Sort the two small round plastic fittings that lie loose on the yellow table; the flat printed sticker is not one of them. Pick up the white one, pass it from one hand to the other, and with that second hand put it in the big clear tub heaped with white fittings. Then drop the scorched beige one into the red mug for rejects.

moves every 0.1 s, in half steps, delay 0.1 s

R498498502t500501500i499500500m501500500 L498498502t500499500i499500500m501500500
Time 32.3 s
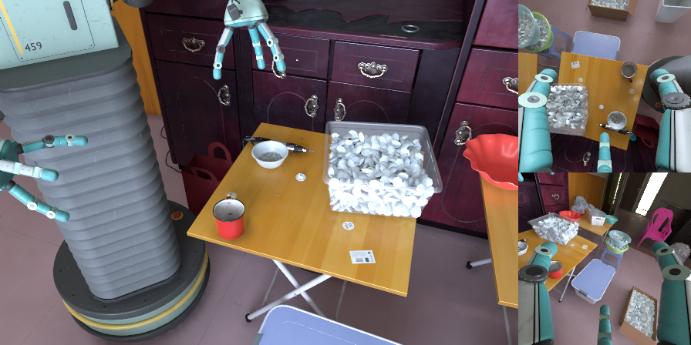C540 R410613386595530500492526404142t500418647i571541647m429541647e296629406 L492600464511593465405499468142t500582647i571459647m429459647e498534553

R498500508498496500500t500509500i492496500m508496500 L506500512500502498500t500491500i492505500m508505500
R497504518496488500500t500512500i490494500m510494500 L519506531502504496500t500488500i490506500m510506500
R497510530492480498500t500511500i491494500m509494500 L534514553504506494500t500489500i490506500m510506500
R497514540488472496500t500508499i491495499m509495499 L546522572506506492500t500492500i491505500m509505500
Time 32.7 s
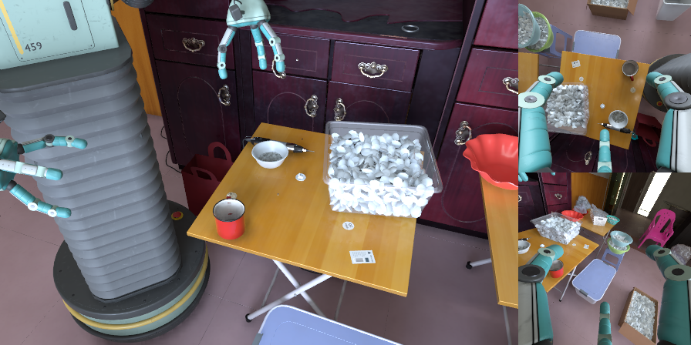C540 R410613388595530504497525403124t500430647i561535647m439535647e295629406 L495602467512593465405501470124t500570647i561465647m439465647e495532556

R496518548486466496500t500506500i491495500m509495500 L553534584508508490500t500494500i490505500m510506500
R496520554484462495500t500505500i491495500m509495500 L557544594508510488500t500495500i490505500m510505500
R498522558484460497500t500506500i490494500m510494500 L557558596510512486500t500495500i491506500m510505500
R498522558484458497500t500507500i490494500m510494500 L553566596511512484500t500493500i490506500m510506500
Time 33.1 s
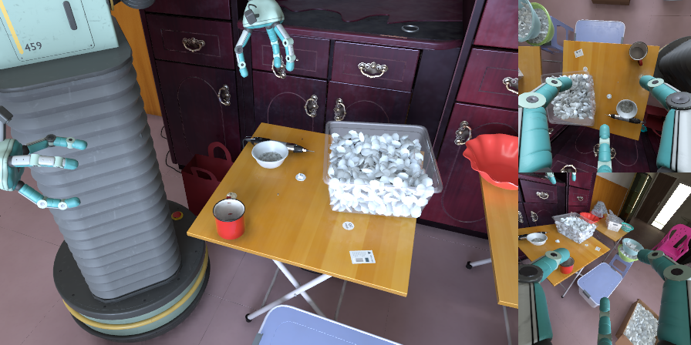C540 R410617397593529522518516403102t500438647i550529647m450529647e294628405 L505609482515594469403508475102t500563647i549471647m451471647e485527565

R498522558484458497500t500508500i490494500m510494500 L547576592513514484500t500492500i490506500m510506500
R498522558484458495500t500508500i490494500m510494500 L539586585513514484500t500492500i490506500m510506500
R498522560484458495500t500508500i490494500m510494500 L533594579512514486500t500492500i490506500m510506500
R500522560484458495500t500508500i490494500m510494500 L528602571510512486500t500492500i490506500m510506500
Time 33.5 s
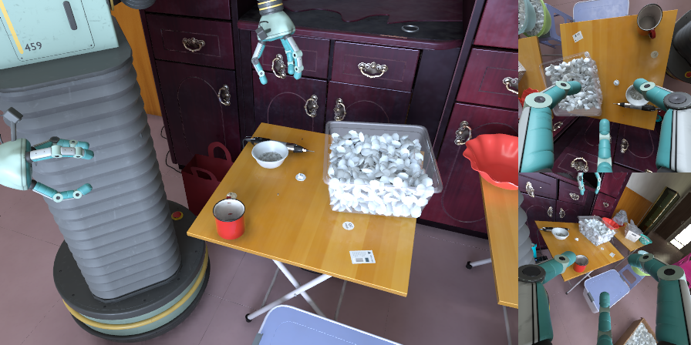C540 R410621408586530541541506409077t500448647i538522647m462522647e296627403 L513624497521594474403518484077t500553647i538478647m463478647e483528568

R498520556484460497500t500509500i489494500m511494500 L520602563508510486500t500492500i489506500m511506500
R498520552486464498500t500512500i495497500m505497500 L514598553508510488500t500489500i495503500m505503500
R499516544488470498500t500512500i495497500m505497500 L507584540508508490500t500488500i495503500m504503500
R499514536490474498500t500512500 L503570530506508492500t500488500
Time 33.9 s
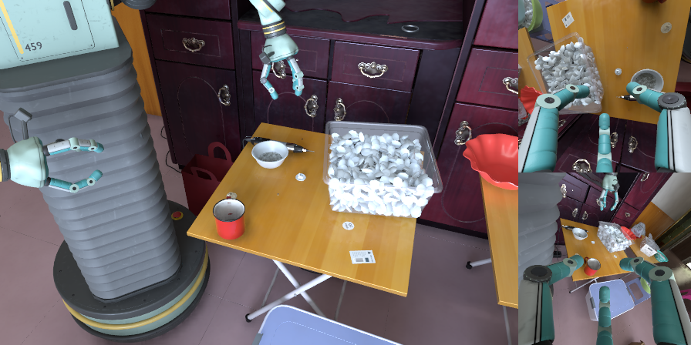C540 R410625417576533556560498420054t500461647i529517647m471517647e299626401 L516641507526594477403525491055t500540647i529483647m471483647e487536569

R497506524492482500500t500504499i492495498m508495498 L499546518504504494500t500496499i493504498m507504498
R498502514496490500500t500512496i482490493m518490493 L500524510t500488496i483510493m517510493
Rt500502500i501501500m499501500 Lt500496499i496502499m504502499
Lt500490498i493504497m507504497
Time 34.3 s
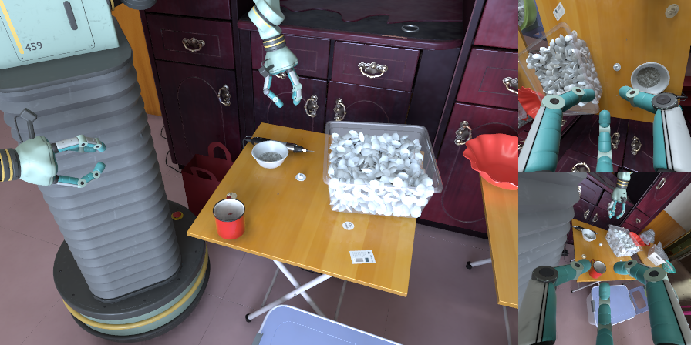C540 R410626420572534561566495425029t500472645i517510643m483510643e301625400 L517648509528594478404527494029t500529645i517490643m483490643e489541569

Rt500497502 Lt500502502i510494503m490494503
Li509495503
Lm492495503
L498496502
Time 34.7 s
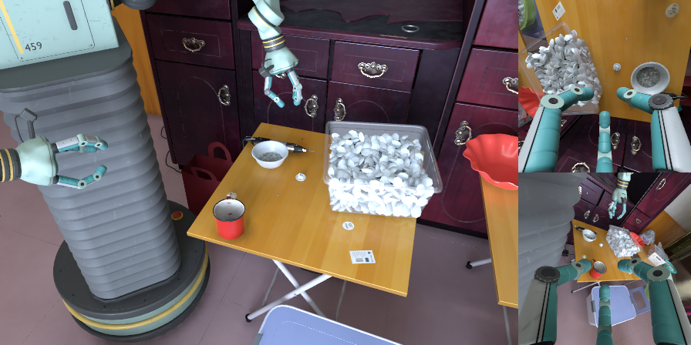C540 R410627420571534561566495425046t500469647i527516646m473516646e302625400 L517648509528594478404527494044t500530646i526485646m474485646e489541569

R496496502 L496494502t500501500
hold
L496494502
hold
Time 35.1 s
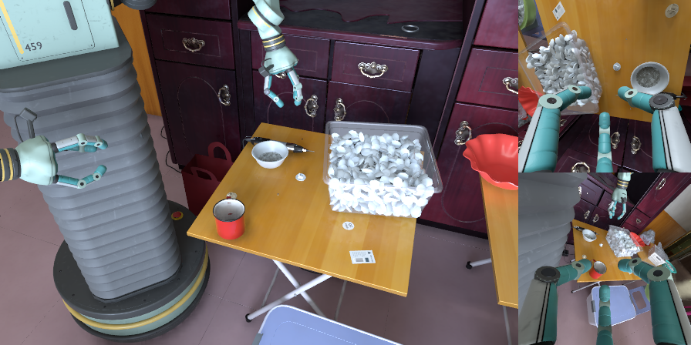C540 R409626421572534561566495425046t500469647i527516646m473516646e301625400 L516647509528594478404527494046t500531647i527485647m473485647e488540569

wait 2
L498498502
R498506500e504512502 L498506502e500514502
R498518500e504524502 L498518502e500526502
R498534502e502540502 L498534500e500542502
R498548502e500550502 L498548500e504554498
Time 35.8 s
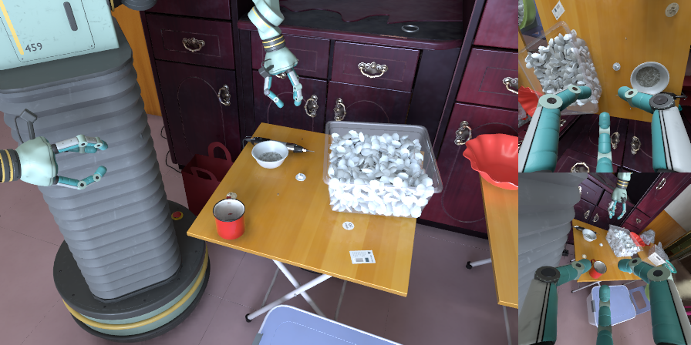C540 R410628420572534561566495425046t500469647i527516646m473516646e302628400 L516649510528594478404527494046t500531647i527485647m473485647e488544569

R498558502e500556504 L498558500e506562498
R498558500e500554502 L498556502e504558498
R498552500e500552500 L498552502e502554498
R498552502e500552500 L498550500e502554498
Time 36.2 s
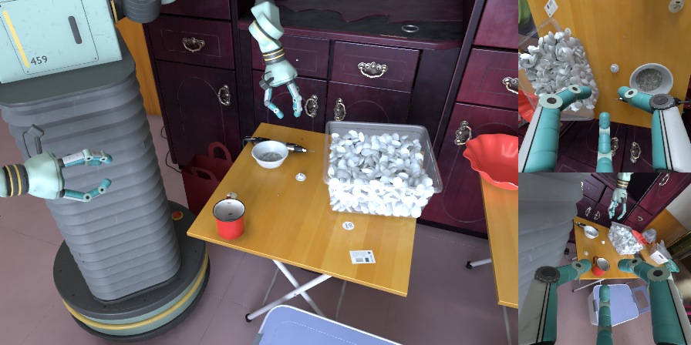C540 R410638421572534561566495425046t500469647i527516646m473516646e301638401 L516659509528594478404527494046t500531647i527485647m473485647e489554569

R496548502e500552498 L496546500e502552498
R496550502e500554500 L496550500e502554498
R498550500e500554500 L498550502e502554498
R498550500e502552500 L498550502e502554498
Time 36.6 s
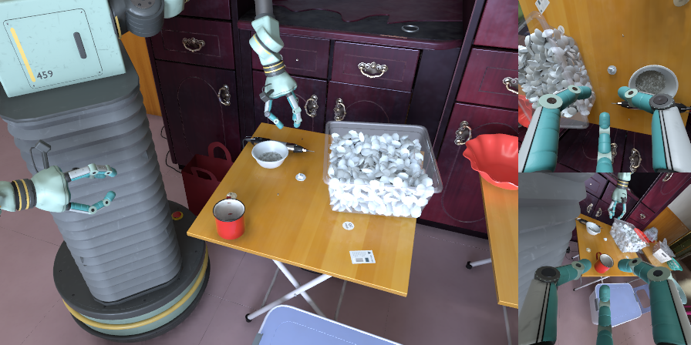C540 R409647421572534561566495425046t500469647i527516646m473516647e301647401 L516668509528594478404527494046t500531647i527485647m473485647e489563569

R498548500e502550500 L498546500e502552498
R498546502e500550498 L498546500e502550498
R498546502e502550498 L498546500e500550500
R498542502e502550496 L498540502e498546500
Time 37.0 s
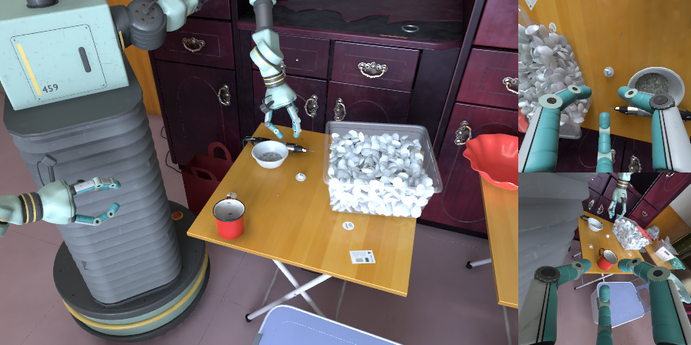C540 R409656421572534561566495425046t500469647i527516646m473516647e301655401 L516677509528594478404527494046t500531647i527485647m473485647e489571569

R498530500e502540494 L498528502e496534502
Re502524496
hold
hold
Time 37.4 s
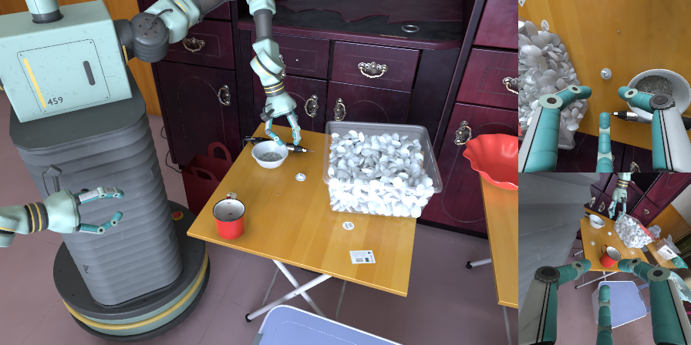C540 R409661420572534561566495425046t500469647i527516646m473516647e302660400 L516682510528594478404527494046t500531647i527485647m473485647e488575569

hold
hold
hold
L512512488506500506500t500499500i498501500m501501500
L527528477512502512500t500495499i493504498m507504498
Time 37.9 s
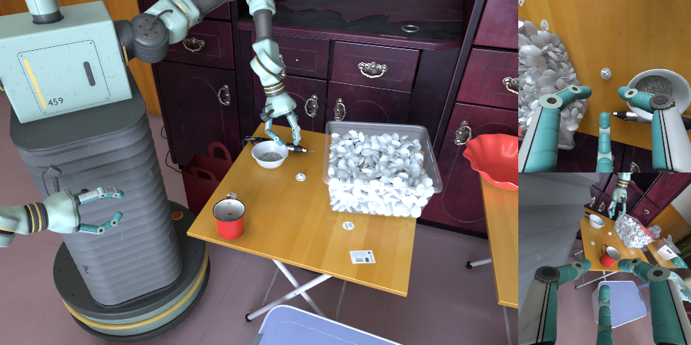C540 R409661420572534561566495425046t500469647i527516646m473516647e302660400 L516682510528594478404527494046t500531647i527485647m473485647e489575569

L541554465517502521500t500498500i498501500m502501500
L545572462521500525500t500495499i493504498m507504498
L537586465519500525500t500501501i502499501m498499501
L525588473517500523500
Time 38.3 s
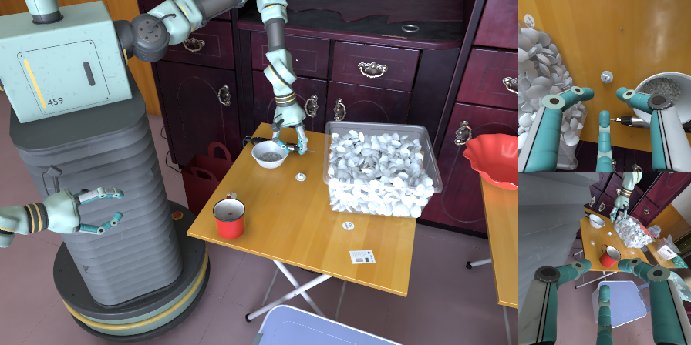C540 R409661420572534561566495425046t500469647i527516646m473516647e302660400 L522690505518597486402518496037t500527646i522487646m477487646e498580559

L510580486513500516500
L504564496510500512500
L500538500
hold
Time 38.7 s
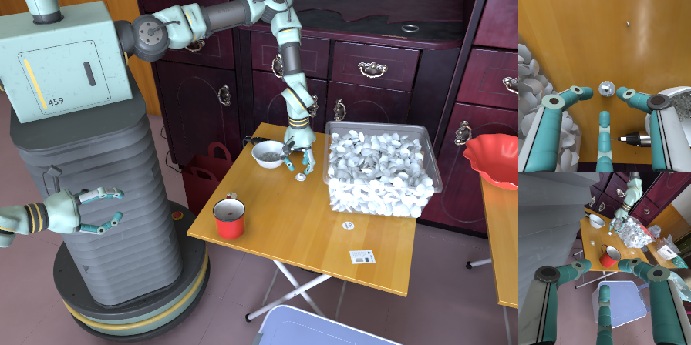C540 R410661420572534561566495425046t500469647i527516646m473516647e302660400 L525705502506600496400505497040t500529647i524486647m476486647e506594549

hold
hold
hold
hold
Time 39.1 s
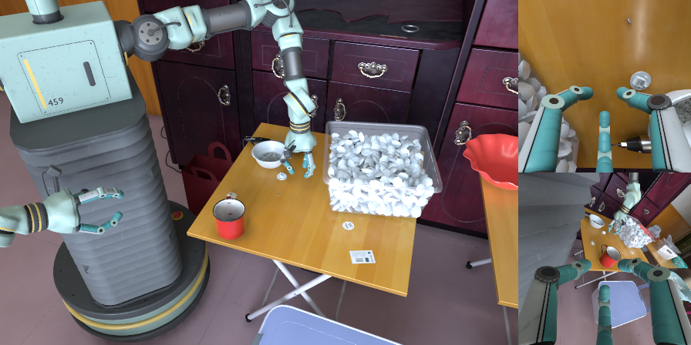C540 R409661420572534561566495425046t500469647i527516646m473516647e302660400 L525706502505600496400505497041t500529647i524486647m476486647e506595548

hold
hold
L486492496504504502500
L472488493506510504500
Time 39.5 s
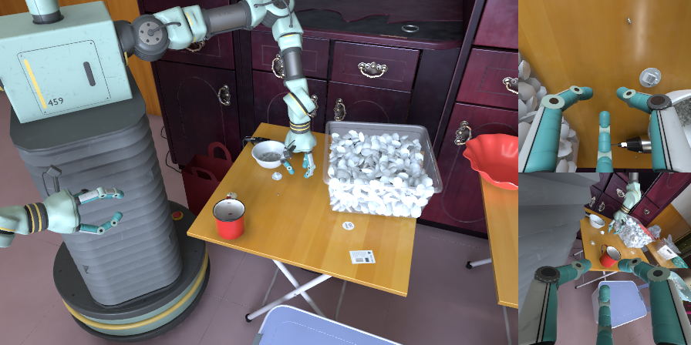C540 R409661420572534561566495425046t500469647i527516646m473516647e302660400 L525706502505600496400505497041t500529647i524486647m476486647e506595548

L456486491510516506500
L446490494510518508500
L440496500512520508500
L442500506510518508500
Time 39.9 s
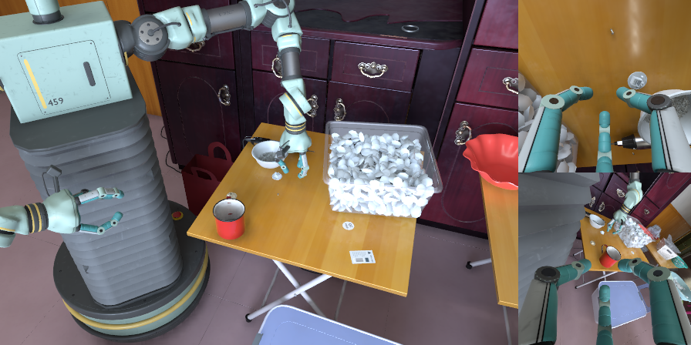C540 R409661420572534561566495425046t500469647i527516646m473516647e302660400 L518705501501600501400501506041t500529647i524486647m476486647e506595548

L448504512508516506500
L460504513506512506500
L474502511
hold
